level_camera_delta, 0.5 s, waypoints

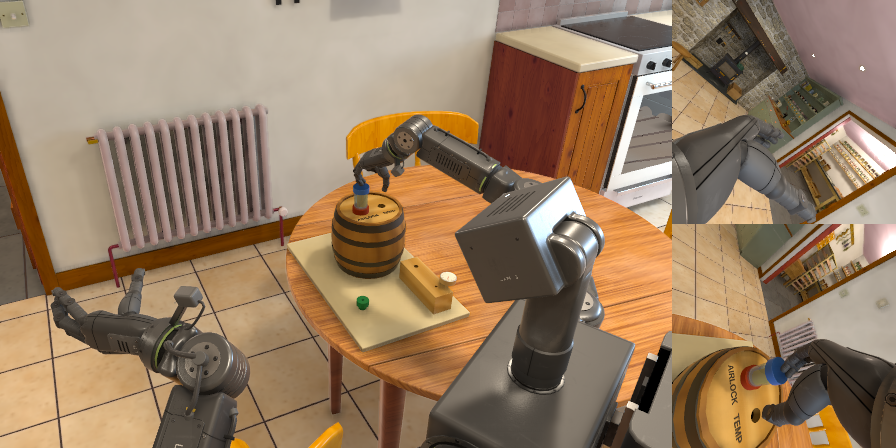R 93 692 1291, 8 96 27, -90 -5 43, 46, tips 13 10 105, 16 70 104, 5 68 105, -8 34 55, -18 32 50. L -299 474 609, -43 -11 90, 90 -4 43, 81, tips 13 10 103, 18 -89 104, 3 -89 105, -11 -90 102, -24 -88 86. Base. Camera 949, 0 53 85, 100 0 0

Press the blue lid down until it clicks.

R500490502497500495506t500496500i508501503m500504500r500500500l500500500 L499501505500500500500 B500500500
